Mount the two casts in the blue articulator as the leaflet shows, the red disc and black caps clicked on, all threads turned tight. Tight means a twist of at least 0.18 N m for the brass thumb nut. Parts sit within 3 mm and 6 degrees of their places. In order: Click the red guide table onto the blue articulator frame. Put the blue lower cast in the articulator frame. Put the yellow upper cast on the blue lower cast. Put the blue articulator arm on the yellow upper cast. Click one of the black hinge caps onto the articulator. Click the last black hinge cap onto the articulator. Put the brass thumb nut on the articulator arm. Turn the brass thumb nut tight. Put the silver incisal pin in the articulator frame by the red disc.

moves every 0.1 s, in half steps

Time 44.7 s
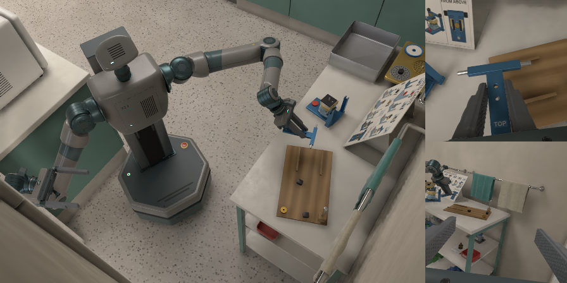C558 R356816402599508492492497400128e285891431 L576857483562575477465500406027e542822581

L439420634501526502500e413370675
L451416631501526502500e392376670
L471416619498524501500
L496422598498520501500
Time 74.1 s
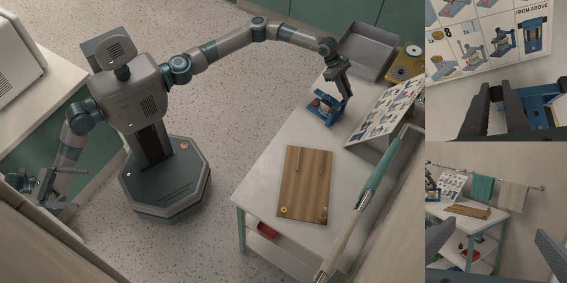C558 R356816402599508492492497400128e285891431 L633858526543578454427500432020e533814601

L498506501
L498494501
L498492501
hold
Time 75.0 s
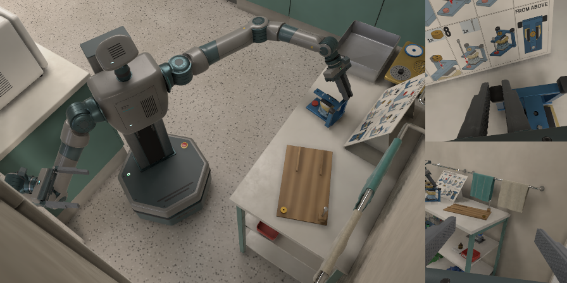C558 R356815402599508492492497400128e285891430 L633858526542579455427500432025e533814601

hold
hold
hold
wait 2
L496480501500498500500
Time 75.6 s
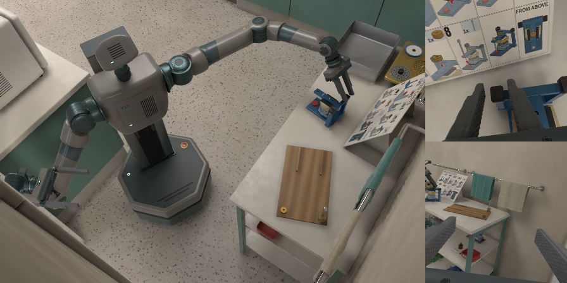C558 R356816402599508492492497400128e285891431 L633858526542579455427500432037e533814601

L496458498
L497432492501492502500
L496416483504488502500
L494414467505484504500
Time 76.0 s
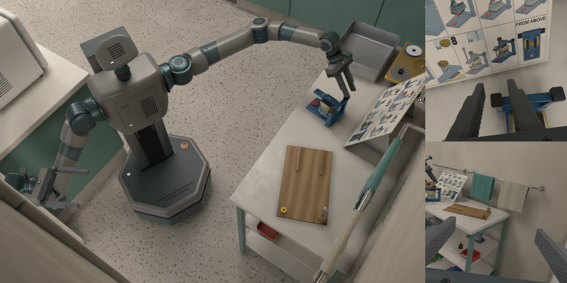C558 R356815402599508492492497400128e285891431 L633847525543580458430500429037e534813599

L494422450505480504500
L491442425506476505500
L487460406506472508510
L483484382508466511500e541490385
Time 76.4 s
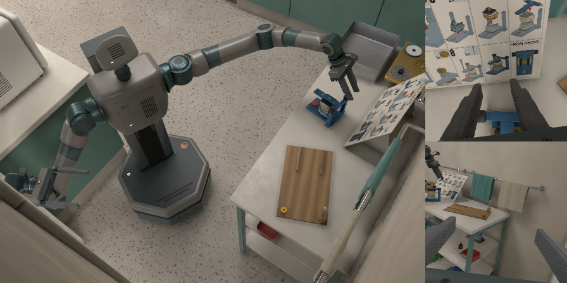C558 R356816402599508492492497400128e285891431 L632838511545583467441499419047e540812587

L478506369512458516518e544486358
L474526359511452519500e540488342
L468542358512448524500e529490330
L463558365510444525500
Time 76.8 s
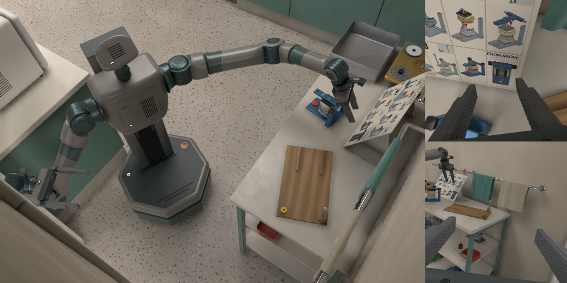C558 R356816402599508492492497400128e285891431 L628843487540590484466499406063e547811562

L457572371509440526500
L451586383507438527500
L444598393504438527500
L431608409501436526500
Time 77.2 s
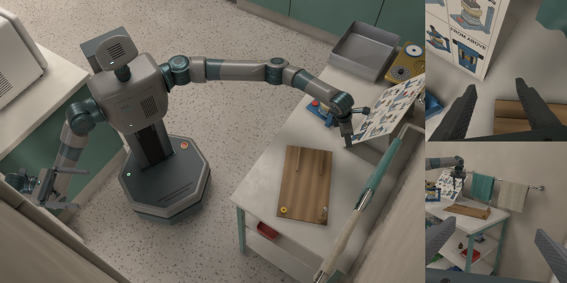C558 R356816402599508492492497400128e285891431 L620859467527596500502500400063e548811533

L417610424499436523500
L403604439497438520500
L394590448496440515500
L387566445494442512500
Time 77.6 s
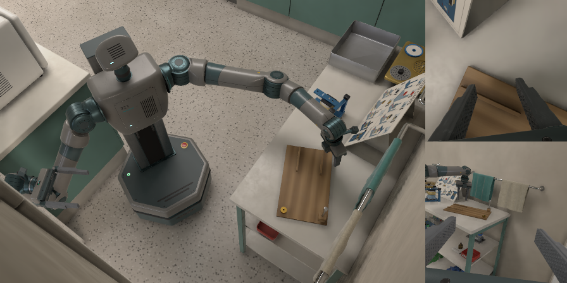C558 R356816402599508492492497400128e285891431 L604876456515599507539500408063e546819521

L383544436494444509500
L379518419494444509500
L377500406494444509500
L377486396494444509500
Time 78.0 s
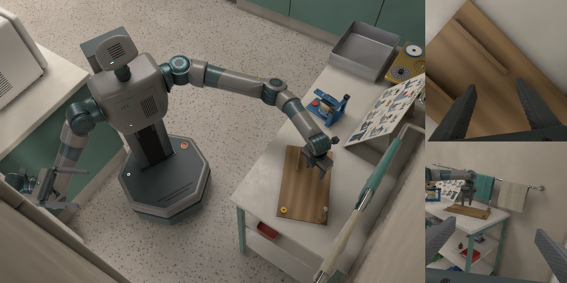C558 R356816402599508492492497400128e285891431 L583880441508599507567500426063e544824515

L381476391493446507500
L384470386493450507500
L389466385492454506500
L394468386492460506500
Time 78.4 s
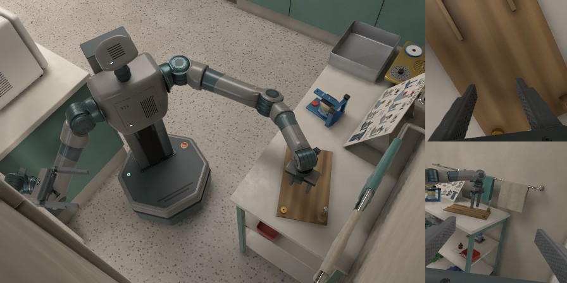C558 R356816402599508492492497400128e285891431 L564875421503600504586500448063e538824500

L402470390493466505500
L418476406493474505500
L434484424494482502500
L456496448496488501500
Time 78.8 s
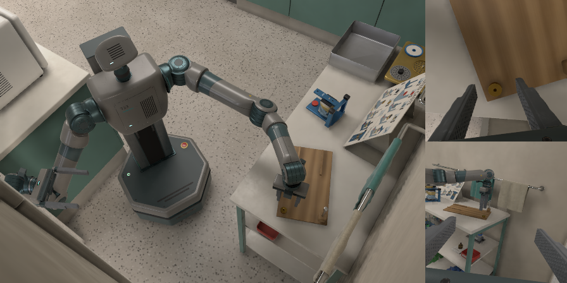C558 R356816402599508492492497400128e285891431 L551872405500600501593500462063e530822486

L471504466
L487506485498496501500
hold
L498500501
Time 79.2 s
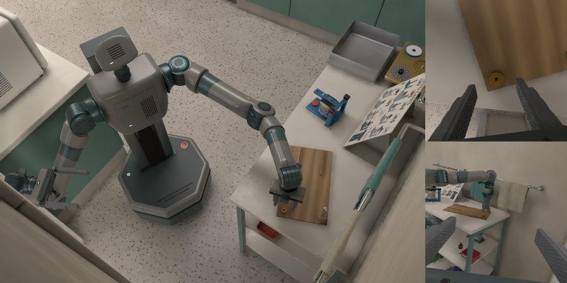C558 R356816402599508492492497400128e285891431 L548873401500600500593500464063e528822482

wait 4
L502500506
hold
hold
hold
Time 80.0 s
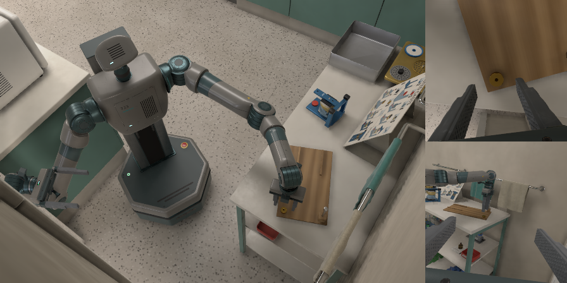C558 R356816402599508492492497400128e285891431 L548873402500600500593500464063e528823483

hold
L501516502500500500480
L501536502
L501552502
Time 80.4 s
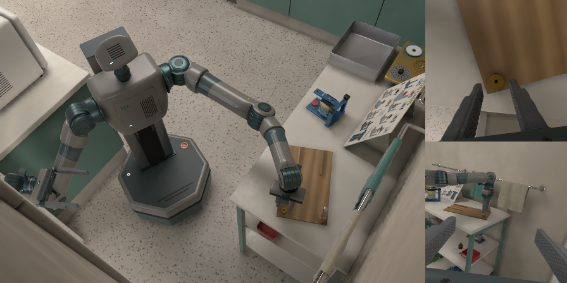C558 R356816402599508492492497400128e285891431 L548877402500600500593500464043e528824483

L501558502
L500552503
L500544503
L500528503
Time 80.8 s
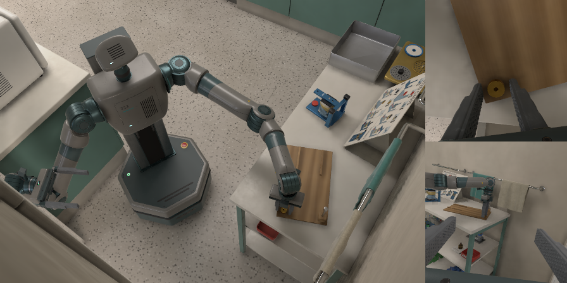C558 R356816402599508492492497400128e285891431 L548886402500600500593500464043e528829483

hold
hold
hold
hold
L500498503500500500460
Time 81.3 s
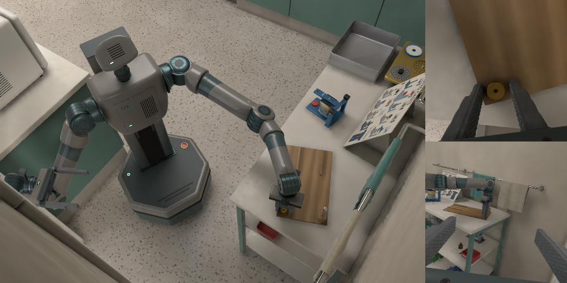C558 R356816402599508492492497400128e285891431 L548887402500600500593500464043e528830484

L500498503500500500460
L500498503500500500466
hold
L500488503
L501474504
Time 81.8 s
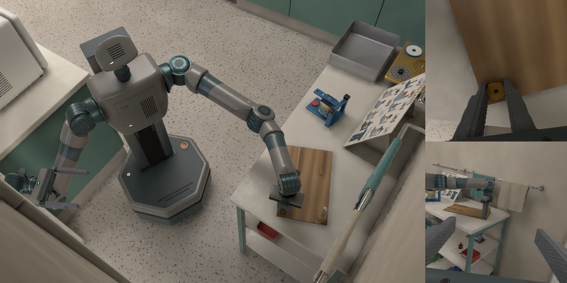C558 R356816402599508492492497400128e285891431 L548887402500600501593500464026e528830484

L510458510497498500500
L522450521497496500500
L544448538498494501500
L568452557498492501500
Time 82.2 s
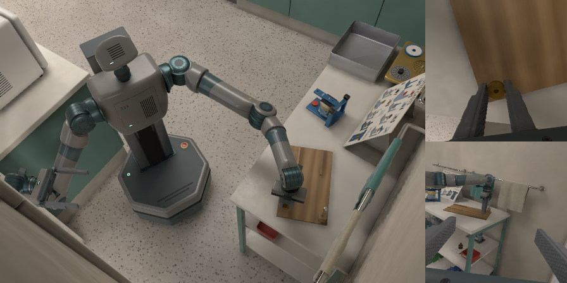C558 R356816402599508492492497400128e285891431 L552879404500600499594500466026e530826486

L592460577498490501500
L610468589497488502500
L620470594494484502500
L626468592490480503500
